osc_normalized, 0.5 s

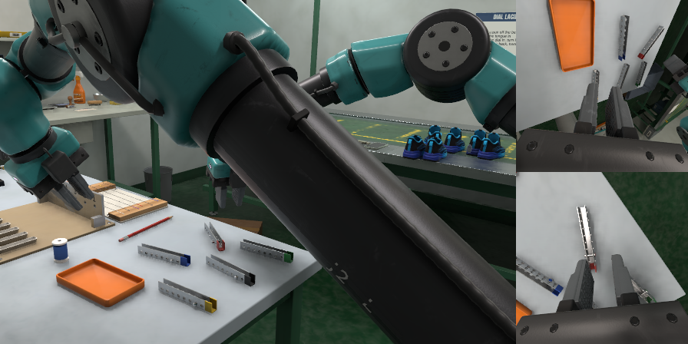R 802 -24 105, 28 -9 -96, -24 -97 2, 26. L 752 299 185, 12 -52 -84, 17 -83 54, 14. Camera 54 479 420, 76 -59 -27, -61 -79 3

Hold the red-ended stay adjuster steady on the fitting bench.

[0.129, 0.128, -0.258, 0.000, -0.061, -0.051, 0.45, 0.090, 0.002, -0.082, -0.109, 0.003, 0.032, 0.70]
